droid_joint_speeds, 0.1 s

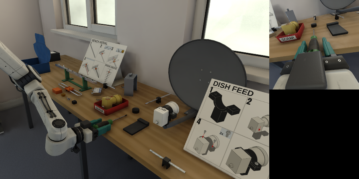R joints -33 45 137 110 53 -97 -104, 703 -201 16, 99 -11 -9, -12 -99 -1, 56. Torso joints 391. Base. Camera 169 -772 526, 74 55 -39, 61 -79 2

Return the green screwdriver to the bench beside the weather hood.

[-0.21, 0.18, -0.36, 0.47, -1.07, 0.30, 0.45, 0.41, 0.000, 0.000, 0.000, 0.00]
